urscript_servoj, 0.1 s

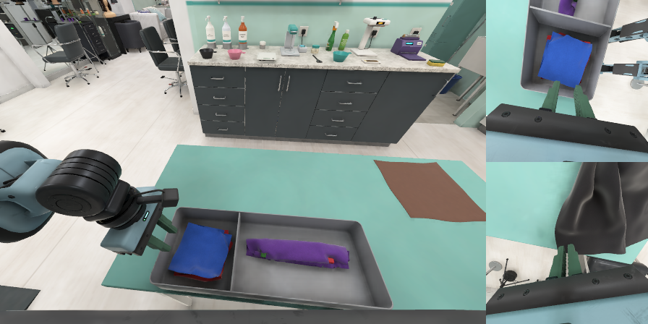R joints 87 114 -95 90 -78 60 -48, 186 -719 860, 1 0 -100, 36 -93 0, 6. L joints 108 58 -87 141 88 -77 -14, 326 167 953, 0 -25 -97, -99 11 -3, 28. Torso joints 434. Base. Head 0 46. Camera 179 0 1346, 70 0 -72, 0 -100 0
servoj([1.5126, 1.9862, -1.6639, 1.5738, -1.3581, 1.0480, -0.8446]) # right
rq_move(241) # right
servoj([1.8764, 1.0149, -1.5142, 2.4551, 1.5437, -1.3469, -0.2485]) # left
rq_move(190) # left
set_torso([0.434])
set_base([0.000, 0.000, 0.0000])
set_head([-0.0008, 0.8007])

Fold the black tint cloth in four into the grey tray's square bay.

servoj([1.4910, 1.9867, -1.6564, 1.5790, -1.3511, 1.0344, -0.6944]) # right
rq_move(234) # right
